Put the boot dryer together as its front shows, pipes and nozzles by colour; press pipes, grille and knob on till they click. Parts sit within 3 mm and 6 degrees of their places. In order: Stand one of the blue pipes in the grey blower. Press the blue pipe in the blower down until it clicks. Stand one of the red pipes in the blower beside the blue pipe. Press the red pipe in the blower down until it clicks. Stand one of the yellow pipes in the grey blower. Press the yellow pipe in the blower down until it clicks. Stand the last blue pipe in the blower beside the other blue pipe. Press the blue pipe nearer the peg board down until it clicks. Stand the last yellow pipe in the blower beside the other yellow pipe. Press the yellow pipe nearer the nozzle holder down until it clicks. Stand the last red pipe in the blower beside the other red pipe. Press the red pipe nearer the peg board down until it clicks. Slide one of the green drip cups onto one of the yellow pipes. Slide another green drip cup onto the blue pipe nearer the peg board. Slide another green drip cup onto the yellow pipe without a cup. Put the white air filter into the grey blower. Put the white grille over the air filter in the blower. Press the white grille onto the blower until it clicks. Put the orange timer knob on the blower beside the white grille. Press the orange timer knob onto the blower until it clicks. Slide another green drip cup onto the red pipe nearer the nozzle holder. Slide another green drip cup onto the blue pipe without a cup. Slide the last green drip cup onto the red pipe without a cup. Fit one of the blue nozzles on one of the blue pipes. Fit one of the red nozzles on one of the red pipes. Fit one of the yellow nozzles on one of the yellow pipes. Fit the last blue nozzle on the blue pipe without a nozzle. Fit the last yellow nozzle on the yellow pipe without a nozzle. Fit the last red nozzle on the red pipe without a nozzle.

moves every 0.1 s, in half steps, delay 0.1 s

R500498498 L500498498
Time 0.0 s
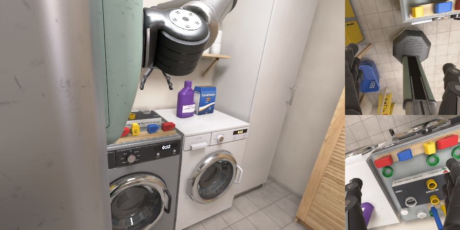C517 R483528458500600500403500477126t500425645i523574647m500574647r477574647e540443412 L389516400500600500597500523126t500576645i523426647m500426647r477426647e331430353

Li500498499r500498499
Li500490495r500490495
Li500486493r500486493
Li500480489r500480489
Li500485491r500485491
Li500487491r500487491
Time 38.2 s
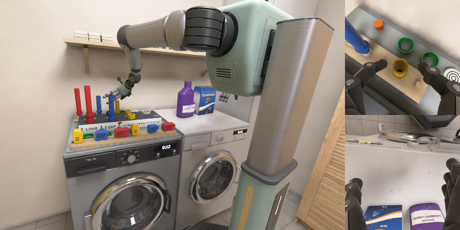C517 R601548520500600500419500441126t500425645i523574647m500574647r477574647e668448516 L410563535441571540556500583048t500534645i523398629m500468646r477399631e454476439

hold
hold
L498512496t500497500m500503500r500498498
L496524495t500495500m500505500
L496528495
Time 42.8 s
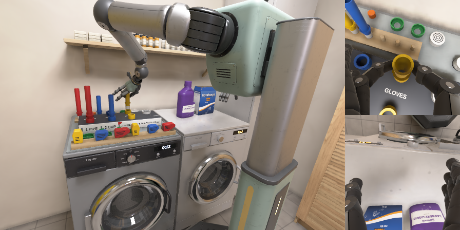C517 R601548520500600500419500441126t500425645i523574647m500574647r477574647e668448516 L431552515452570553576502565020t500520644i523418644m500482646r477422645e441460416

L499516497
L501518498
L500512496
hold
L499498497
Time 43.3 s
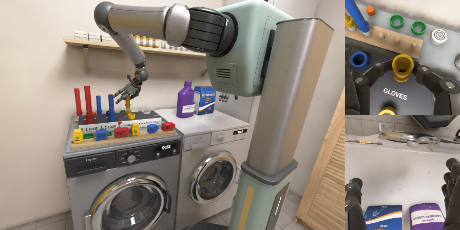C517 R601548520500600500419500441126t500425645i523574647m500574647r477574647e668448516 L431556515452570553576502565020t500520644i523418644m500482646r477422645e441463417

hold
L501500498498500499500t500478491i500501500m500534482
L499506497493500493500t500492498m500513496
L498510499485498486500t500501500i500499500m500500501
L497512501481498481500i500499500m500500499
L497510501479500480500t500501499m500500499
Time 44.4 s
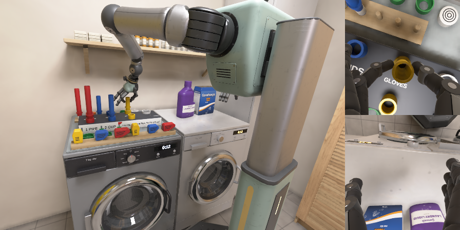C517 R601548520500600500419500441126t500425645i523574647m500574647r477574647e668448516 L431561516471590533575501566029t500524644i523417643m500478646r477420644e445463425

L491550511480500483500t500513500i500489492m500488500r500487491
L491546511480500483500t500507500i500490492r500489492
L492536509482500484500t500504500i500491493m500496500r500491493
L498530503490500489500
L501526498r500498498
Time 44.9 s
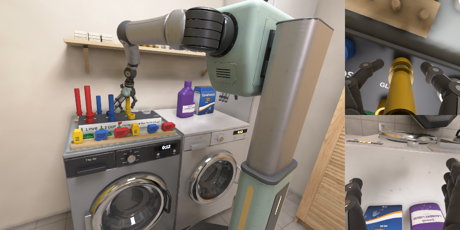C517 R601548520500600500419500441126t500425645i523574647m500574647r477574647e668448516 L429573519487598515576500566058t500539645i523400632m500463646r477399631e455472441

L499526494r500498498
L499528494r500497497
L499538494
L498544496499500502500
L496544495
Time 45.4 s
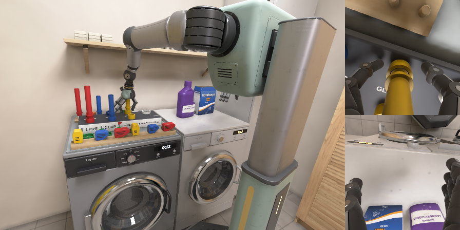C517 R602548519500600500419500441126t500425645i523574647m500574647r477574647e668447516 L430577519489598514575499566059t500539645i523398629m500462646r477400631e458477444

L496544495
hold
hold
L496514495t500497500m500503500r500498498
L497486493t500493500m500507500
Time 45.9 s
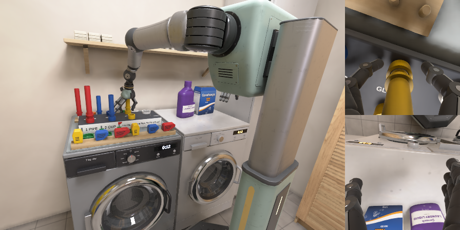C517 R602548520500600500419500441126t500425645i523574647m500574647r477574647e667447517 L430577519490599512575500566059t500539645i523398629m500462646r477400631e459477445

L502456489t500490500m500510500
L510432480t500488500m500511500
L513434475t500488500m500512500
L513452480t500488500m500512500
L505476489t500488500m500512500
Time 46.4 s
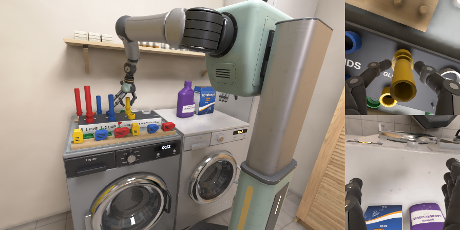C517 R601548520500600500419500441126t500425645i523574647m500574647r477574647e668448516 L431565516488598513575500566032t500526645i523398629m500477646r477400632e453467438

L499490497t500498499m500503499
L497494501t500498498i500502502m500503498r500499499
L498488499t500498498i500504503r500501501
L500482496t500494499i500505504m500507499r500502501
L501480494i500504503m500506499r500502501
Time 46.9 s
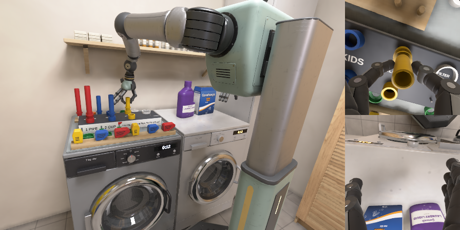C517 R601548520500600500419500441126t500425645i523574647m500574647r477574647e668448516 L431561516488598513575500566024t500523644i523401632m500481646r477402633e452465437

Li500506504r500501501
Li500506504r500505504
L500496496i500505504
Lr500502501
Lt500496499i500501501m500504499
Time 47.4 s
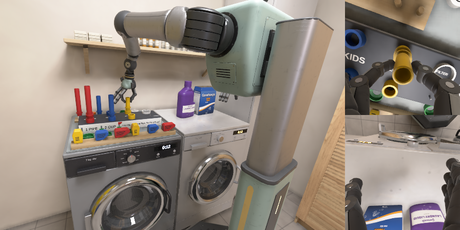C517 R601548520500600500419500441126t500425645i523574647m500574647r477574647e668448516 L431560515488598513576500566023t500522645i523408637m500481647r477407637e452463436

L500496496500498500500t500499500i500500499m500501500
Lt500501500i500499499m500499500
hold
Lt500501500m500499500
L499496497m500499500
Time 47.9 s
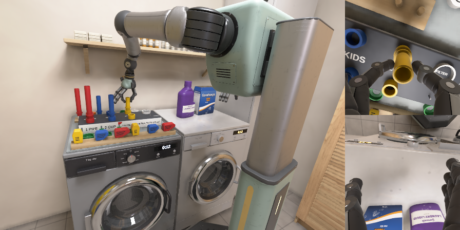C517 R601548520500600500419500441126t500425645i523574647m500574647r477574647e668448516 L431559515488598513575500566026t500524646i523407637m500480647r477406636e452463436

L499490497t500503500m500497500
L499472497t500507499i500497498m500493499r500497498
L495456497502500501500t500509499i500494495m500491499r500494496
L467456503508496510500t500508499i500493494m500491499r500494495
L436466512515490521500i500494495m500494500r500495496
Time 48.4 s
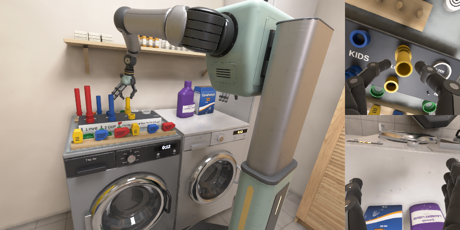C517 R601548520500600500419500441126t500425645i523574647m500574647r477574647e668448516 L430553516487598514575501566040t500530645i523404634m500473646r477402633e452460435

L414482513519488526500t500502500i500495497
L407496510520486529500r500498498
L406504507521486530500i500499499
L402504502521484530500e483534485
L401502500525484528500i500498498r500497497
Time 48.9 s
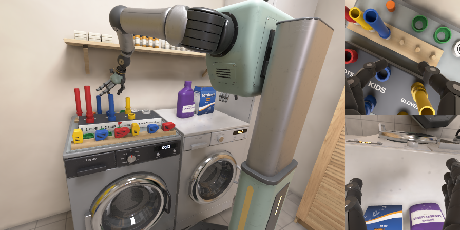C517 R601548520500600500419500441126t500425645i523574647m500574647r477574647e668448516 L406550520461588527565506576048t500534645i523399631m500468646r477400632e449461431

L403504501526486526500i500498498
L415514501527490521500r500496496
L431522502523494517500i500496497
L462514500514496511500r500496496
L488502500i500497497r500496496
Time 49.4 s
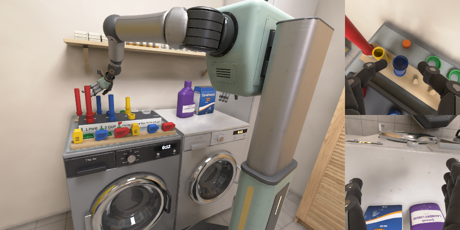C517 R601548520500600500419500441126t500425645i523574647m500574647r477574647e668448516 L382553521441571539556500583048t500534645i523398630m500468646r477401632e445471426

Li500499499
hold
hold
hold
L500514496t500496500m500503500r500497497
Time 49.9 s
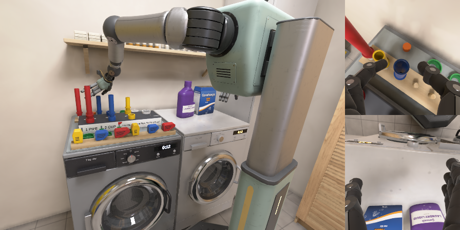C517 R601548520500600500419500441126t500425645i523574647m500574647r477574647e668448516 L382553521441570539556500583048t500534645i523397629m500468646r477401632e445471426

L499526497t500495500m500505500
L499528497t500495500
L499524497t500495500m500505500
L500522496t500495500m500505500
L499516497t500495500m500505500
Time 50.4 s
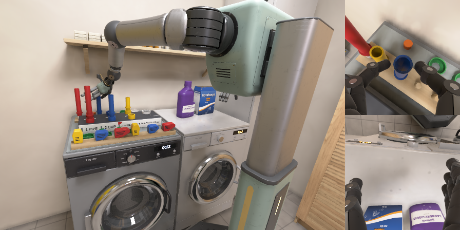C517 R601548520500600500419500441126t500425645i523574647m500574647r477574647e668448516 L382560521441571539556500583036t500528645i523397629m500474646r477401633e445475427

L499510497t500495500m500505500
L502506497t500495500m500505500
Lt500495500m500505500
Lt500495500m500505500
Lt500494498i500501501m500509497
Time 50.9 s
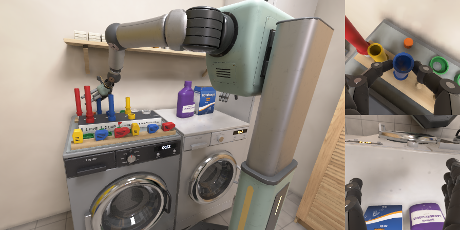C517 R601548520500600500419500441126t500425645i523574647m500574647r477574647e668448516 L382562521441570539556500583025t500522645i523397629m500480647r477401633e446477428

Lt500483493i500505504m500526488r500499499
Lt500473486i500506505m500540476r500502502
Lt500471485i500506505m500542474r500505504
L501492498t500471485i500506505m500542474r500505504
L501486498t500472486i500506505r500505504
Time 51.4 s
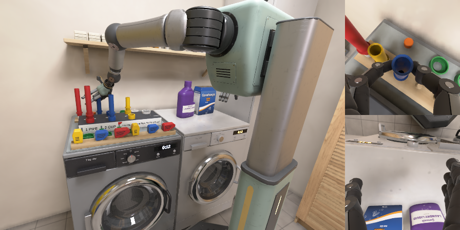C517 R601548520500600500419500441126t500425645i523574647m500574647r477574647e668448516 L382562521441571539556500583020t500519644i523403634m500482646r477405636e446477428

L499478497i500507505r500504503
L500470496i500507504r500503502
L502460497
L502454497501502498500i500505503r500502501
L510450487499506497500i500507504r500502501
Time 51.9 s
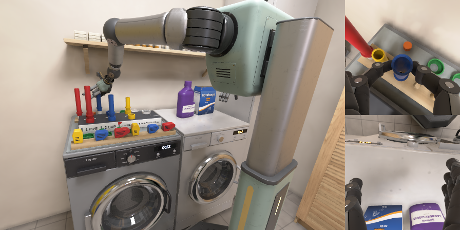C517 R601548520500600500419500441126t500425645i523574647m500574647r477574647e668448516 L382555521441570540556500583019t500519644i523413640m500482646r477411640e445473427

L521446478498510499500i500507504r500503502
L538452465498518499500r500504502
L551460456501524498500
L549468455501524498500
L542476463500522500500i500502500r500503501
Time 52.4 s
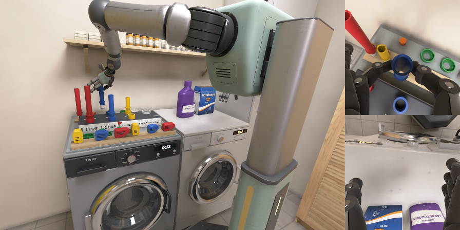C517 R601548520500600500419500441126t500425645i523574647m500574647r477574647e668448516 L391543514448571548568500574019t500519644i523420644m500482646r477416642e439462412

L530486474500516500500
L521494485500510500500i500502501r500504502
L513500491r500504502
L503498495501502498500
hold
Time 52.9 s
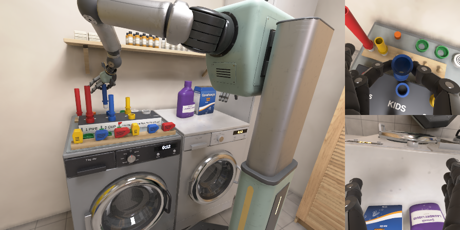C517 R601548520500600500419500441126t500425645i523574647m500574647r477574647e668447516 L397540509453571553575500566019t500519644i523422645m500482646r477421645e436459401

hold
hold
hold
L513500491499500502500
L522502483
L524502480499500502500
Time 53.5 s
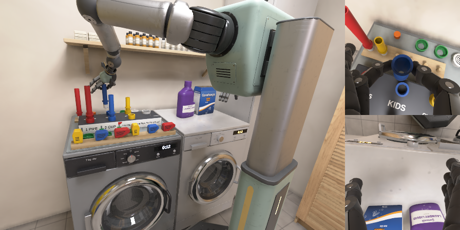C517 R601548520500600500419500441126t500425645i523574647m500574647r477574647e668447516 L398540508454571553576500565019t500519644i523422645m500482646r477422645e436459400

L524500480
L523502482499500502500
L521502485
L517502487499500502500
L514502490
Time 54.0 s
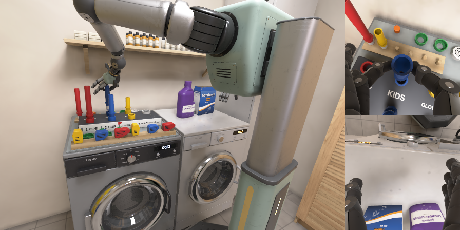C517 R601548520500600500419500441126t500425645i523574647m500574647r477574647e668447516 L404541504453571553576502565019t500519644i523422645m500482646r477422645e436458396

L508504491
L504504493
L503506495
L502510497
L501516498
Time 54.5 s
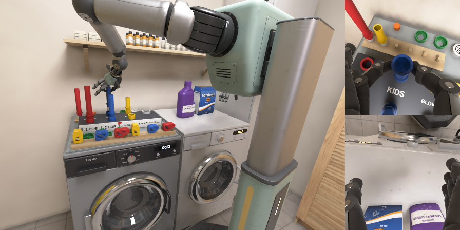C517 R601548520500600500419500441126t500425645i523574647m500574647r477574647e668447516 L406543502452571552576502565019t500519644i523422645m500482646r477422645e435459396

L501518498
L501510498
hold
hold
hold
hold
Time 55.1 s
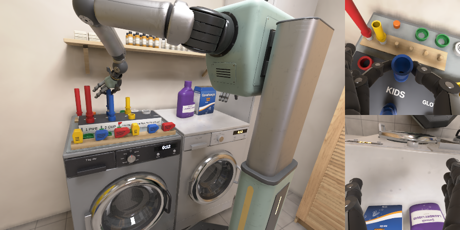C517 R601548520500600500419500441126t500425645i523574647m500574647r477574647e668447516 L406546502452571552576502565019t500519644i523422645m500482646r477422645e435461396

hold
L502496497
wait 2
L501498498t500473487m500543473r500501500
hold
L501502498495500497500t500486495m500524490
L500508500487500490500t500499500m500501500r500499500
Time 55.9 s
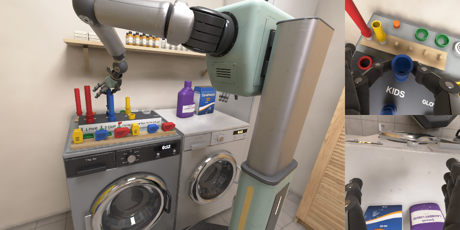C517 R601548520500600500419500441126t500425645i523574647m500574647r477574647e668447516 L406546502453571552576502565020t500519644i523422645m500482646r477423645e435460396

L499512502483500482500t500501500m500499500
L499512502481498481500
L500506500480498483500t500500499m500501499
L500500500480500483500t500501499m500501499
L497504501481500481500t500505500i500498499m500496500r500499499
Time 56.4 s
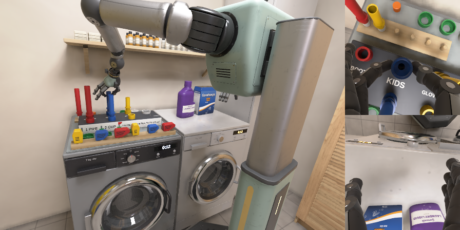C517 R601548520500600500419500441126t500425645i523574647m500574647r477574647e668447516 L406549503466586537575502566025t500521644i523422645m500479646r477422645e438459407

L495518504481500481500t500510500i500487493m500491500r500487493
L493534507478500482500t500513501i500482489m500488501r500485491
L491544511480500483500t500513501i500482488m500488501r500485491
L491546511480500483500t500511500i500488491m500490500r500488491
L490542508480500483500t500507500i500492494m500494500r500491493
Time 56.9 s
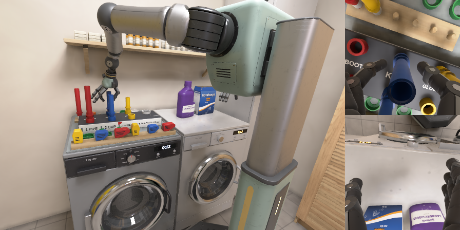C517 R601548520500600500419500441126t500425645i523574647m500574647r477574647e668447516 L404558505481596522576500565050t500534645i523405635m500466647r477406636e443462421

L496532507485500486500i500495496r500494495
L499528502r500496497
L499526497r500498498
L500526493i500499499
L500532493r500499499
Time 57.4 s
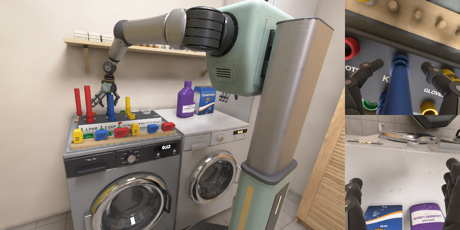C517 R601548520500600500419500441126t500425645i523574647m500574647r477574647e668448516 L404566506489599513576500565059t500539645i523398630m500462647r477399630e451472436

L499540494r500497497
L498544496
L498542496
hold
hold
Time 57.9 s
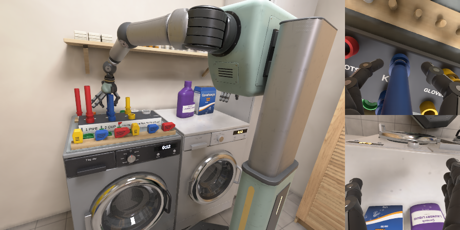C517 R602548520500600500419500441126t500425645i523574647m500574647r477574647e667447517 L404567506489599513575499566059t500539645i523398629m500462647r477400631e453474438

hold
L498512496t500497500m500504500r500498498
L497482493t500493500m500507500
L500454488t500490500m500510500
L508430479t500488500m500511500
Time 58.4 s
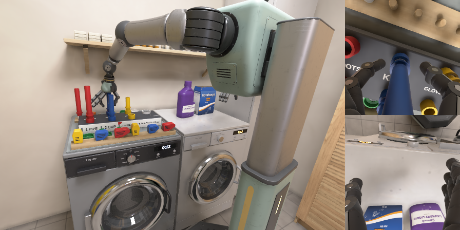C517 R600548521501600499419500441126t500425645i523574647m500574647r477574647e668447516 L404563506490599512576500565049t500534645i523398629m500468647r477400632e450469435

L515434476t500488500m500512500
L513454480t500488500m500512500
L505476492t500488500m500512500
L500492500t500493500m500506500
L498494499t500499499i500501501m500504498
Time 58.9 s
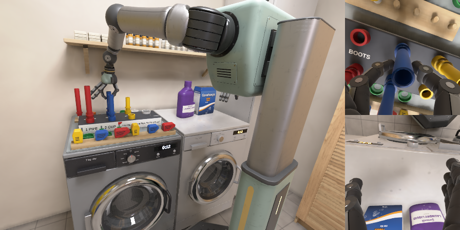C517 R601548520500600500419500441126t500425645i523574647m500574647r477574647e668448516 L406552502488598513576500565024t500522646i523398629m500480648r477400632e447461428

L499488497t500499499i500505504m500506497r500500499
L500484496i500506505m500507497r500501501
L502482497t500494499i500506505m500508498r500502501
L502486497t500494498i500506504m500507498r500501500
L502492497i500506504r500501500
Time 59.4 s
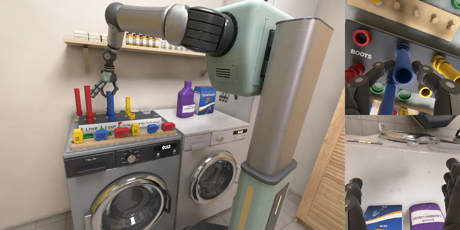C517 R601548520500600500419500441126t500425645i523574647m500574647r477574647e668448516 L405550503489598513576500565023t500522645i523404634m500482647r477403634e447459428

Lr500505503
hold
L502494497500498500500t500496499m500505498r500502502
Lt500499500i500499500m500502500r500498499
L503496495500498500500t500501500m500499500r500497498
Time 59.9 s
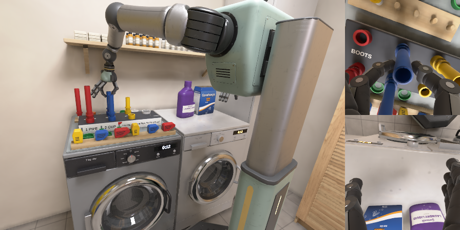C517 R601548520500600500419500441126t500425645i523574647m500574647r477574647e668448516 L406549503488598513575500566023t500522645i523408637m500481647r477407637e447459428

hold
L500498496500502500500t500501500m500499500
L500496496t500501500
L502490497t500503500i500500499m500497500
L502472497t500507499i500497497m500493499r500497498
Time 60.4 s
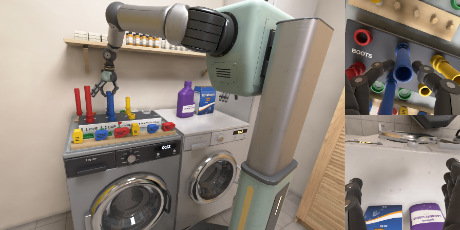C517 R601548520500600500419500441126t500425645i523574647m500574647r477574647e668448516 L406549503488598513575500566027t500524646i523407637m500480648r477405635e447459428

L497458501502498501500t500509499i500493495m500490499r500495496
L476466516510492511500t500509499i500492494m500491499r500495496
L451482533517486522500t500505500i500494495r500496497
L437504536519484526500r500497498
L432520533521484527500
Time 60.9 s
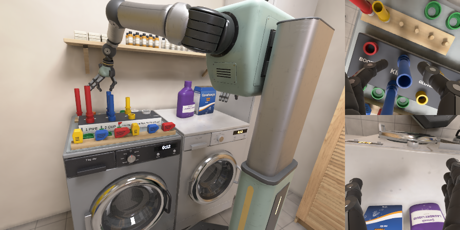C517 R601548520500600500419500441126t500425645i523574647m500574647r477574647e668448516 L398542508477595520570502571047t500533645i523401633m500469646r477398630e448457428

L425532522521488530500i500498498
L423540511522490533500
L424552504524490529500r500499499e483564482
L428562502526488526500i500497498e485578486
L438568501524488522500
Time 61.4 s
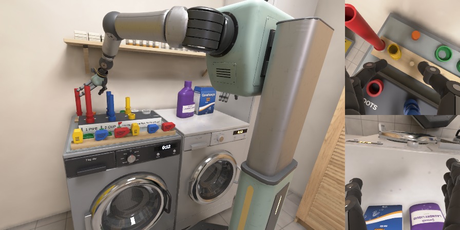C517 R601548520500600500419500441126t500425645i523574647m500574647r477574647e668448516 L377553514451581533561504579048t500534645i523403634m500468646r477399630e445468426

L456564503521492515500i500496497
L478538501513496510500i500496496
L495512497r500498498
Li500497497
Li500498498
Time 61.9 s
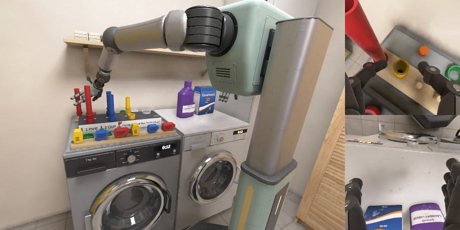C517 R601548520500600500419500441126t500425645i523574647m500574647r477574647e668447516 L369563515441571539556501583048t500534645i523401632m500468646r477399631e444480425

hold
hold
L501500498
L501500498i500497498
hold
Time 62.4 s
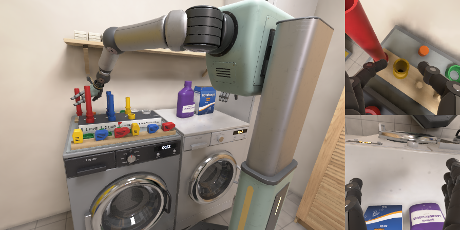C517 R601548520500600500419500441126t500425645i523574647m500574647r477574647e668447516 L369563515441571539556501583048t500534645i523402633m500468646r477399631e444480425

Li500496496
Li500497497
hold
L499504497t500496500m500503500r500498498
L499518497t500495500m500505500
